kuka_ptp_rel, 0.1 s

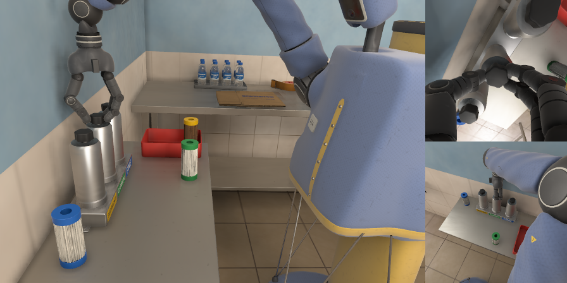R joints 148 5 -146 97 -36 52 -27, 780 -36 235, 0 0 -100, -91 -42 0, 29, tips 0 -27 176, 15 25 177, -15 24 177. Torso joints 462. Base. Camera 583 807 511, -13 -91 -39, -99 12 5

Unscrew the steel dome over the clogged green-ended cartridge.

PTP_REL {A1 0.09, A2 0.45, A3 0.57, A4 0.48, A5 -0.57, A6 -1.12, A7 -5.24}
GRIP(14.8)
SET_thumb({thumb_x 0.0, thumb_y -10.4, thumb_z 4.6})
SET_index({index_x 0.0, index_y 7.4, index_z 3.0})
SET_middle({middle_x 0.0, middle_y 7.3, middle_z 3.0})
